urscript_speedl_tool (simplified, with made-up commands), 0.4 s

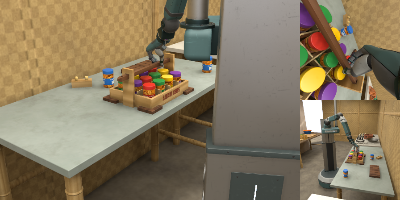R 37 428 1546, 27 90 34, -84 5 55, 12, tips 16 31 126, 22 59 126, 5 58 125. Base. Camera 572, 0 37 93, 100 1 0

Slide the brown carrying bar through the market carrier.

speedl(in_tool([-0.052, -0.004, 0.028, 0.00, -0.08, 0.00]), a=5)
rq_move(255)
set_thumb([0.000, 0.000, 0.000])
set_index([0.000, 0.000, 0.000])
set_middle([0.000, 0.000, 0.000])
set_base([0.000, 0.000, 0.000])
